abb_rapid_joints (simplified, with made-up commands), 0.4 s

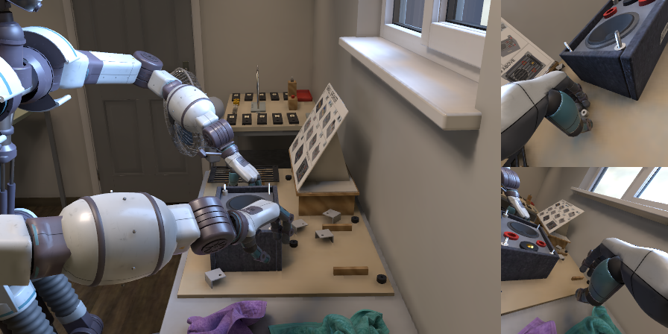R joints 71 71 -76 106 114 -18 -41, 680 -261 1036, 31 34 -89, 59 66 46, 40, tips 21 27 153, 33 88 155, 9 88 155. L joints 79 67 -97 111 52 -34 30, 604 280 883, 0 0 -100, -86 52 0, 28, tips 21 -34 153, 34 -82 154, 9 -82 154. Torso joints 551. Base. Camera 657 -1186 1588, -2 93 -37, 100 1 -3
T_ROB_R: MoveAbsJ [70.6,70.6,-76.2,106.3,113.6,-18.1,-41.4], v10, fine, tool0;
T_ROB_R: g_MoveTo 40.1;
T_ROB_R: Set_thumb [21.3,27.4,153.1];
T_ROB_R: Set_index [33.3,87.9,154.9];
T_ROB_R: Set_middle [8.6,88.0,154.7];
T_ROB_L: MoveAbsJ [79.0,67.1,-97.0,111.3,52.3,-34.1,29.6], v10, fine, tool0;
T_ROB_L: g_MoveTo 27.9;
T_ROB_L: Set_thumb [21.2,-33.5,153.3];
T_ROB_L: Set_index [33.8,-81.9,154.5];
T_ROB_L: Set_middle [9.2,-81.7,154.3];
Set_torso [551.4];
Set_base [0.0,0.0,0.0];

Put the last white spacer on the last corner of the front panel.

T_ROB_R: g_MoveTo 40.0;
T_ROB_R: Set_thumb [21.2,26.8,153.1];
T_ROB_R: Set_middle [8.6,87.9,154.7];
T_ROB_L: MoveAbsJ [80.1,67.0,-98.4,111.2,52.0,-33.6,30.2], v20, fine, tool0;
T_ROB_L: g_MoveTo 13.2;
T_ROB_L: Set_thumb [21.1,-40.7,153.5];
T_ROB_L: Set_index [33.9,-73.4,154.5];
T_ROB_L: Set_middle [9.2,-73.2,154.3];
